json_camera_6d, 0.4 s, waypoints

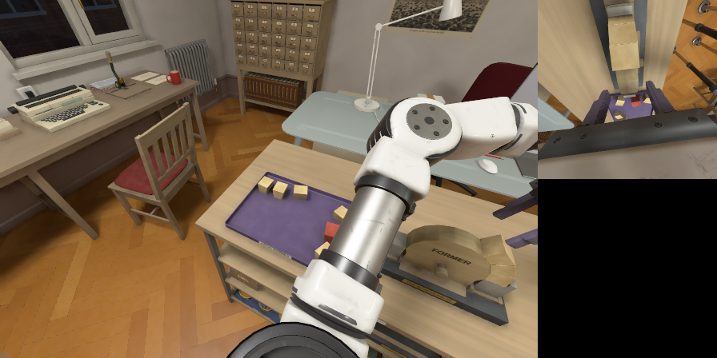R 492 99 444, -30 61 73, -36 64 -68, 63. Base. Camera 618, 0 -73 -68
{"arm": {"position": [0.492, 0.099, 0.444], "rotation": [0.886, 0.463, -0.029, -0.357, 0.640, -0.680], "gripper": 0.063}, "base": [0.000, 0.000, 0.000]}

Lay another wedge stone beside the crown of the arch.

{"arm": {"position": [0.379, 0.066, 0.526], "rotation": [0.979, 0.076, 0.189, 0.087, 0.681, -0.727], "gripper": 0.067}, "base": [0.000, 0.000, 0.000]}
